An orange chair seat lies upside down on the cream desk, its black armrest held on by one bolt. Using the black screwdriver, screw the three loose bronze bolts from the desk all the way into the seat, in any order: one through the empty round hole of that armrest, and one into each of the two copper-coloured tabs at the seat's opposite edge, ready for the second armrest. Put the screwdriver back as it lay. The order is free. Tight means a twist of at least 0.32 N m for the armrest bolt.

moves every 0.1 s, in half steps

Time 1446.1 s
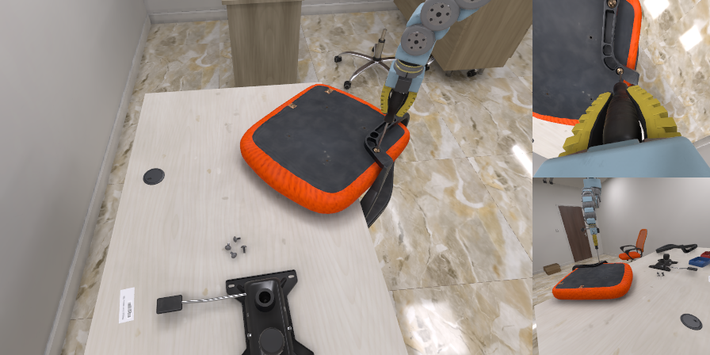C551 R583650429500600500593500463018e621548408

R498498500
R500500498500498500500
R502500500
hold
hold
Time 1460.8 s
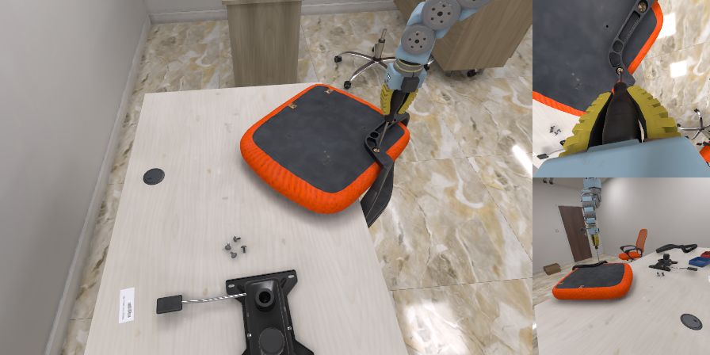C551 R583650429500600500600500507018e624549409

R500502498500480500500
R500502498500472500500
R500502502498514500500
R500502502498556500500
R500502500500530500500
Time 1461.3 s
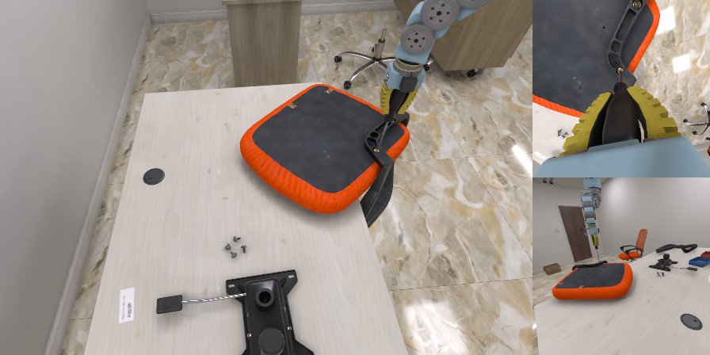C551 R583650429500600500600500496018e623549409

R500502500500484500500
R500502500500478500500
R500502500
hold
hold
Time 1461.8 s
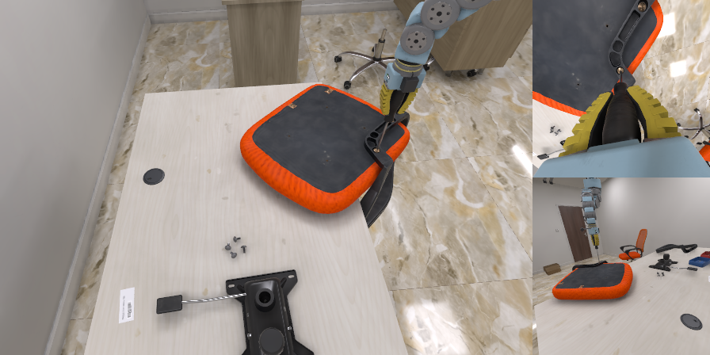C551 R583650429500600500600500507018e624550409

R500500500500504500500
R500500500500508500500
R498500500500506500500
hold
hold
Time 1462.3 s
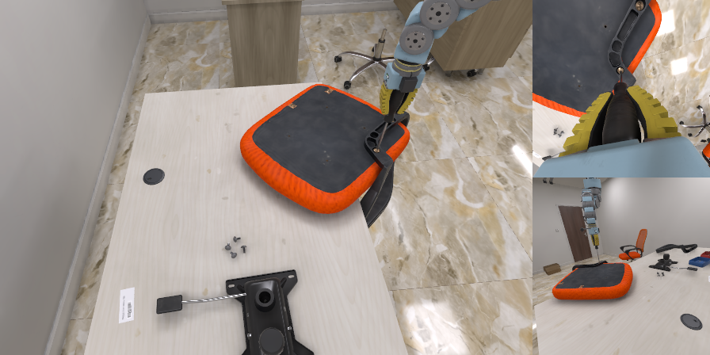C551 R583650429500600500600500503018e623550409

R500502502
hold
hold
R502502500
hold
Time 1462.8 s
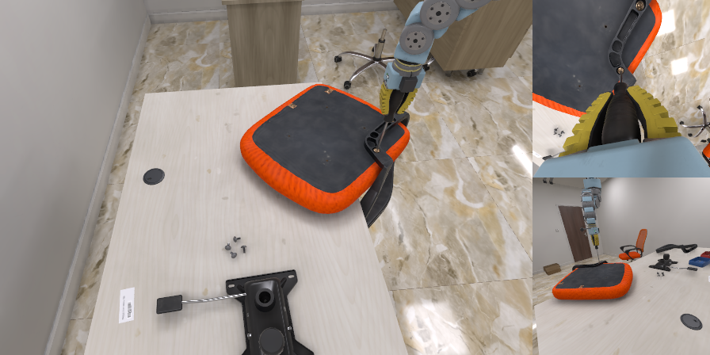C551 R583650429500600500600500503018e623550409

hold
R500500500
hold
hold
R500500500
hold
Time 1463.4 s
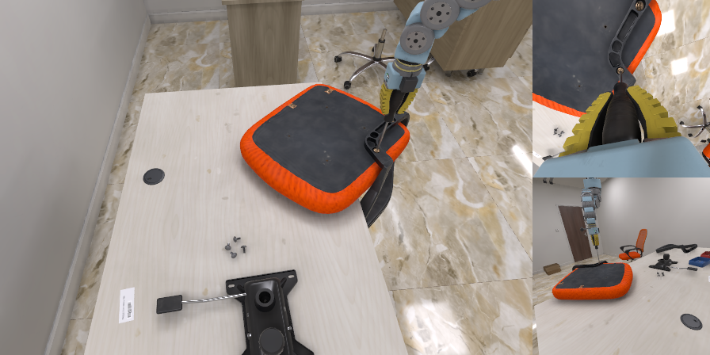C551 R583650429500600500600500503018e623550409

R500502500
hold
hold
R502500500
hold
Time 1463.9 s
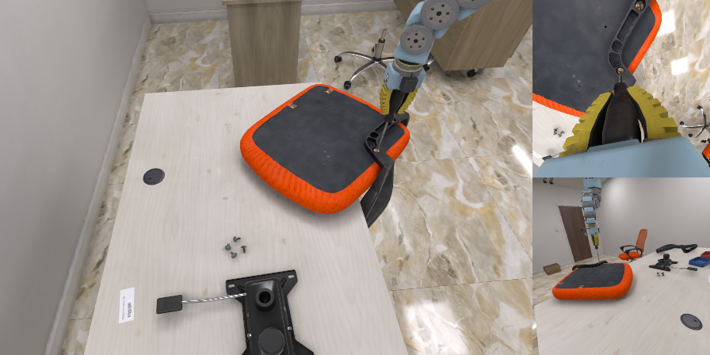C551 R583650429500600500600500503018e623550409

hold
hold
hold
R500502500500498500500
R500502500500480500500
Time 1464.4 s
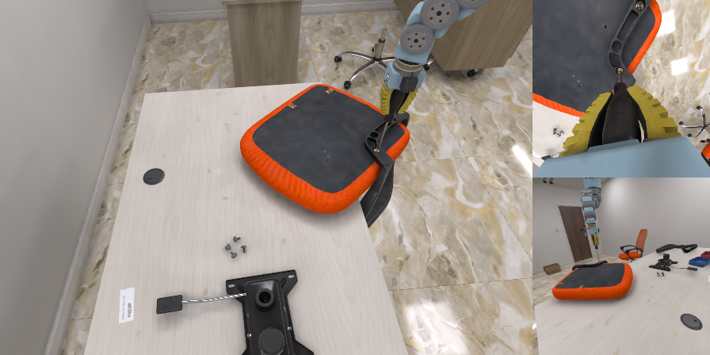C551 R583650429500600500600500505018e624550409

R500502500500472500500
R500502500500514500500
R500502500500556500500
R502502498500530500500
R504502496502484500500
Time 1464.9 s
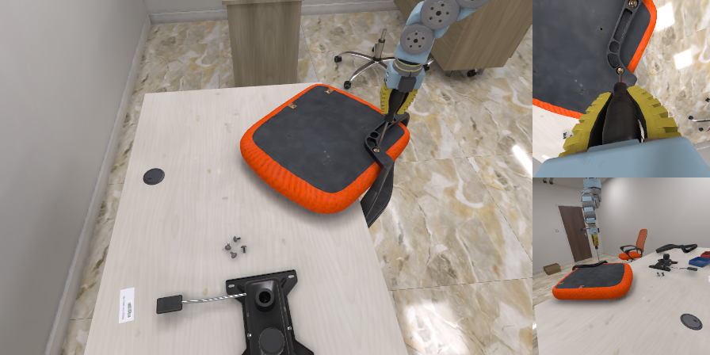C551 R583650429500600500600500495018e623550409

R502502500500478500500
hold
R502502500500498500500
hold
hold
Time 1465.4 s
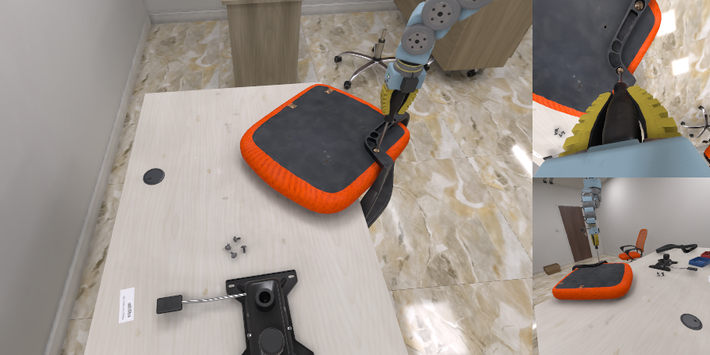C551 R583650429500600500600500502018e623549409

R500498500
R500496500
R498492498500506500500
R498490498500512500500
R498492498
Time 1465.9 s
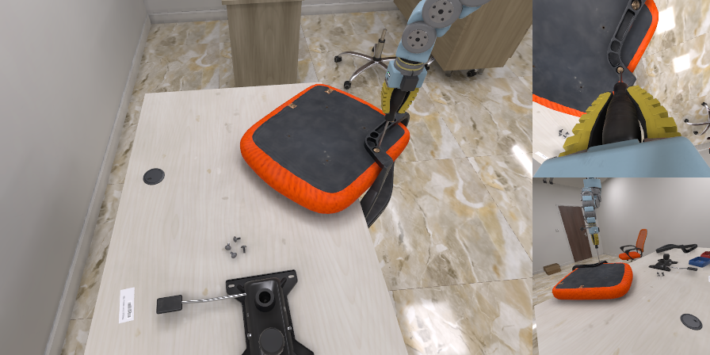C551 R583648429500600500600500497018e623548409

hold
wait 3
R502498502
hold
hold
hold
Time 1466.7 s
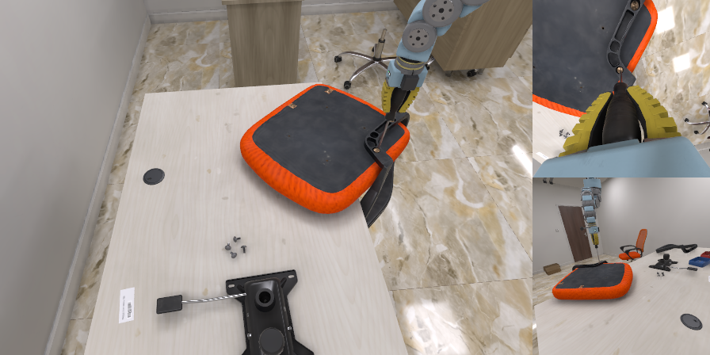C551 R583648429500600500600500497018e623547409

R498502502
R496506502
R498506500
R498504500
hold
